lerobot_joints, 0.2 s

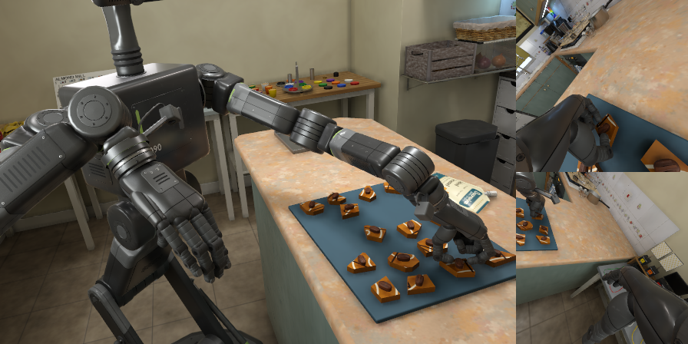R joints 66 64 -40 130 -113 97 -127, 402 -269 1132, 0 0 -100, 100 0 0, 96, tips 15 -12 123, 21 106 124, 4 106 125, -13 107 122, -28 104 102. L joints 69 8 -60 44 26 -70 55, 696 136 933, 0 0 -100, -93 -36 0, 12, tips 17 -28 107, 17 -66 108, 7 -44 74, -10 -41 66, -22 -39 59. Torso joints 354. Base. Camera 773 -568 1458, -56 72 -42, 81 57 -10
{"right_j1.pos": 66.0, "right_j2.pos": 64.2, "right_j3.pos": -40.5, "right_j4.pos": 129.9, "right_j5.pos": -113.1, "right_j6.pos": 97.5, "right_j7.pos": -126.7, "right_grip.pos": 100, "right_thumb_x.pos": 14.9, "right_thumb_y.pos": -12.0, "right_thumb_z.pos": 123.1, "right_index_x.pos": 21.1, "right_index_y.pos": 105.6, "right_index_z.pos": 124.2, "right_middle_x.pos": 3.9, "right_middle_y.pos": 106.3, "right_middle_z.pos": 125.3, "right_ring_x.pos": -12.5, "right_ring_y.pos": 106.7, "right_ring_z.pos": 121.6, "right_little_x.pos": -28.2, "right_little_y.pos": 104.3, "right_little_z.pos": 102.2, "left_j1.pos": 69.3, "left_j2.pos": 7.7, "left_j3.pos": -59.6, "left_j4.pos": 44.0, "left_j5.pos": 26.1, "left_j6.pos": -69.7, "left_j7.pos": 55.5, "left_grip.pos": 13, "left_thumb_x.pos": 17.2, "left_thumb_y.pos": -27.5, "left_thumb_z.pos": 106.6, "left_index_x.pos": 17.3, "left_index_y.pos": -65.9, "left_index_z.pos": 107.9, "left_middle_x.pos": 6.6, "left_middle_y.pos": -43.8, "left_middle_z.pos": 73.8, "left_ring_x.pos": -9.8, "left_ring_y.pos": -40.5, "left_ring_z.pos": 66.2, "left_little_x.pos": -21.6, "left_little_y.pos": -38.9, "left_little_z.pos": 59.5, "t1.pos": 354.4, "forward.pos": 0.0, "left.pos": 0.0, "turn_left.pos": 0.0}

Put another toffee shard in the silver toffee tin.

{"right_j1.pos": 66.0, "right_j2.pos": 64.2, "right_j3.pos": -40.5, "right_j4.pos": 129.9, "right_j5.pos": -113.1, "right_j6.pos": 97.5, "right_j7.pos": -126.7, "right_grip.pos": 100, "right_thumb_x.pos": 14.9, "right_thumb_y.pos": -12.0, "right_thumb_z.pos": 123.1, "right_index_x.pos": 21.1, "right_index_y.pos": 105.6, "right_index_z.pos": 124.3, "right_middle_x.pos": 3.9, "right_middle_y.pos": 106.3, "right_middle_z.pos": 125.3, "right_ring_x.pos": -12.6, "right_ring_y.pos": 106.7, "right_ring_z.pos": 121.6, "right_little_x.pos": -28.2, "right_little_y.pos": 104.3, "right_little_z.pos": 102.2, "left_j1.pos": 69.2, "left_j2.pos": 7.7, "left_j3.pos": -59.6, "left_j4.pos": 44.0, "left_j5.pos": 26.0, "left_j6.pos": -69.6, "left_j7.pos": 55.6, "left_grip.pos": 9, "left_thumb_x.pos": 17.2, "left_thumb_y.pos": -29.5, "left_thumb_z.pos": 106.6, "left_index_x.pos": 17.3, "left_index_y.pos": -60.9, "left_index_z.pos": 107.9, "left_middle_x.pos": 6.6, "left_middle_y.pos": -43.9, "left_middle_z.pos": 73.9, "left_ring_x.pos": -9.8, "left_ring_y.pos": -40.5, "left_ring_z.pos": 66.3, "left_little_x.pos": -21.4, "left_little_y.pos": -38.9, "left_little_z.pos": 59.5, "t1.pos": 354.4, "forward.pos": 0.1, "left.pos": 0.0, "turn_left.pos": 0.0}
